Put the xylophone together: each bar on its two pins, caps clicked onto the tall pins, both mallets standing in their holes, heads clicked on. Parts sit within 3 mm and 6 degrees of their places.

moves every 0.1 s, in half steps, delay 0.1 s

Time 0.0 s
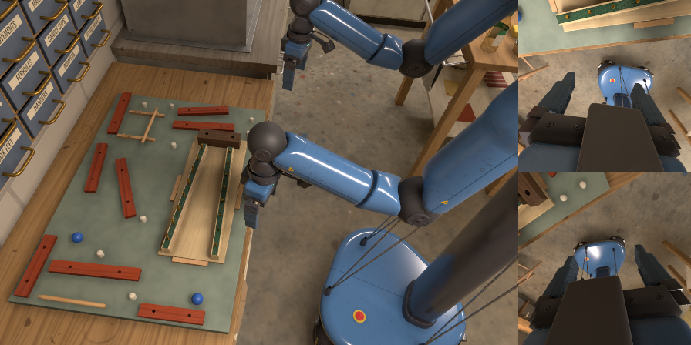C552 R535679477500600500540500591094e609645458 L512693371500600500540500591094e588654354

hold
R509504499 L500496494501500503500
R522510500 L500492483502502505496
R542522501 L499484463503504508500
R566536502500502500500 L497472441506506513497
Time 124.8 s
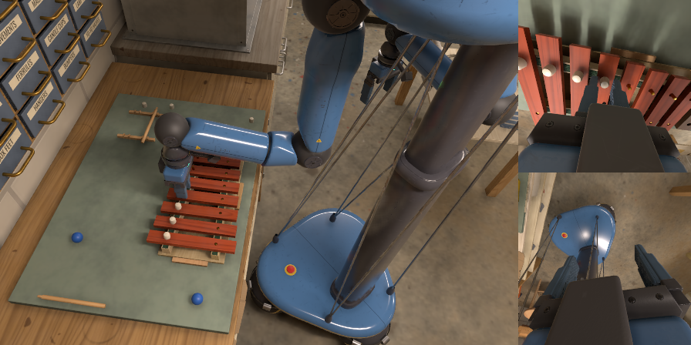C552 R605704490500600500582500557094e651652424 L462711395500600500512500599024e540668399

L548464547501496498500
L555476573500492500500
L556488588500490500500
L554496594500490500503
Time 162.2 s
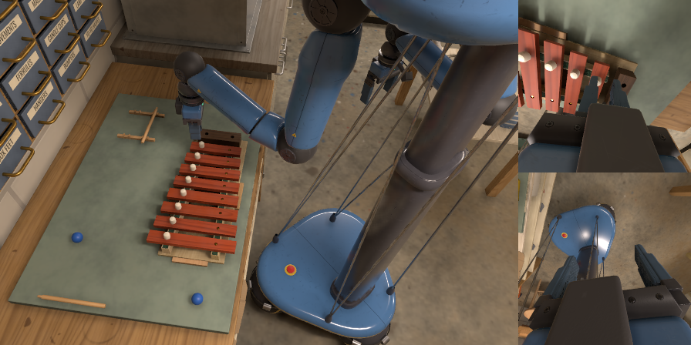C552 R605704489500600500582500557094e651652424 L464705443498600500494500600024e532668402

L428512560497430507500
L429520561497428507497
L429524561497430507500
L430528559495430507500
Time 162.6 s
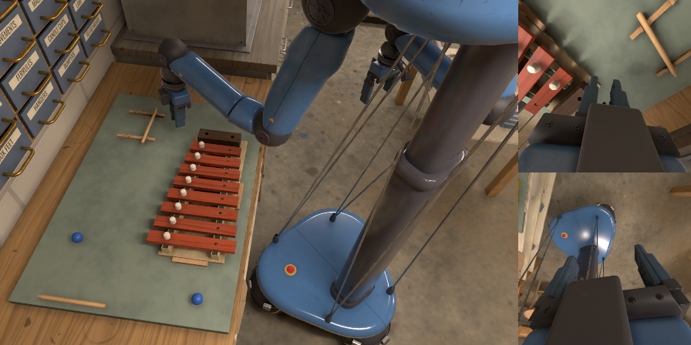C552 R605704490500600500582500557094e651652424 L447708458494600494439501579024e515663415

L430528559495428507500
L432526559495430507500
L439526553494436504500
L445524547495442502500
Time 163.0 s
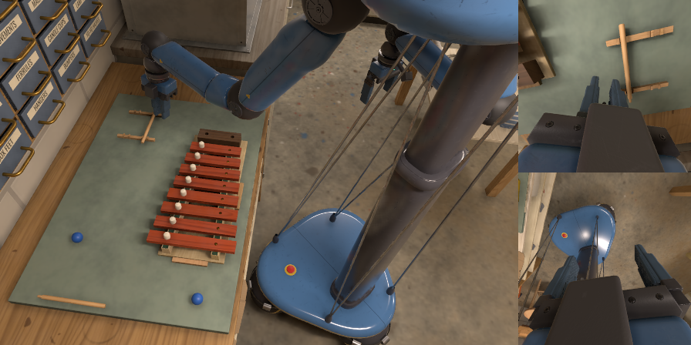C552 R605704490500600500582500557094e651652424 L432714470495599486408501538021e498653429

L455522538497454503500
L468522526497468503500
L484518513499482502500
L496508505
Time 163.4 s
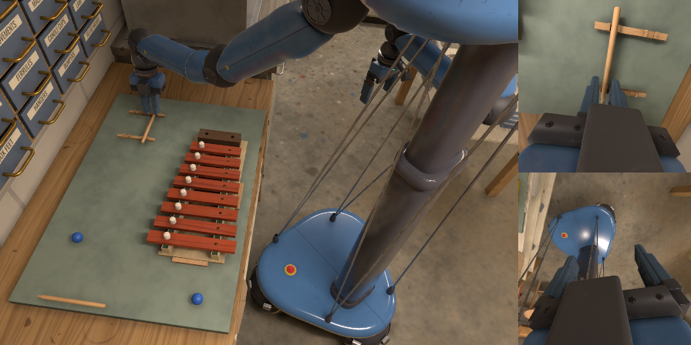C552 R605704490500600500582500557094e651652424 L425719477498598482401501513021e487641439

hold
hold
L500500500
L500502500
L498512499
